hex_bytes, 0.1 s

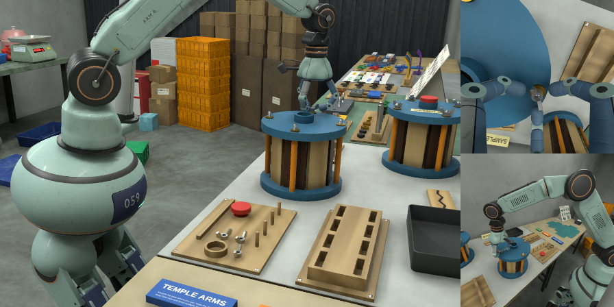R 232 327 1291, -1 100 0, 60 1 80, 35, tips 0 -26 133, 22 13 133, -22 13 133. Base. Camera 516, 0 33 94, 100 0 0

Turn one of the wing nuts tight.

80080080080880A557C19800800800800800800800800800800800800
